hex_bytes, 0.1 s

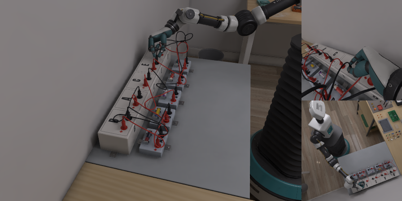R 15 629 1116, -7 67 -74, -100 -8 2, 0, tips 15 34 124, 16 56 126, 7 43 74, -10 40 66, -21 39 60. Base. Camera 1576, -1 63 78, 100 2 0

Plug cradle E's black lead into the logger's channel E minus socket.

7EC7F68188148047EDFFF80E8407E980D7C77EB8007FA7F38008007F38068007F3800800800
